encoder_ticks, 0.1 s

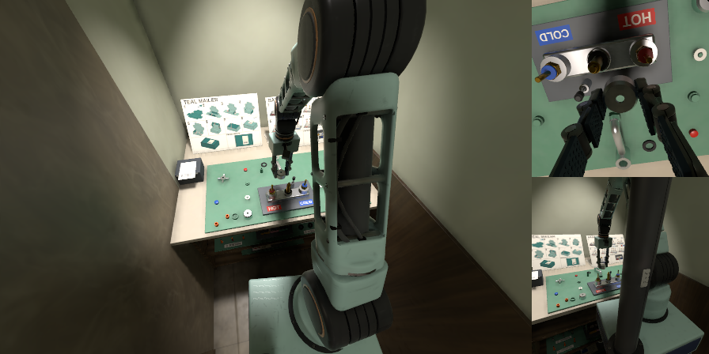R joints -11 25 -9 108 5 47 -12, 493 29 172, 1 -1 -100, -20 98 -1, 38. Torso joints 399. Base. Camera -2 129 712, 66 -5 -75, -8 -100 0
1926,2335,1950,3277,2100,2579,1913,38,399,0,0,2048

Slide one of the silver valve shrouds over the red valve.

1874,2311,1947,3328,2099,2553,2007,28,399,0,0,2048
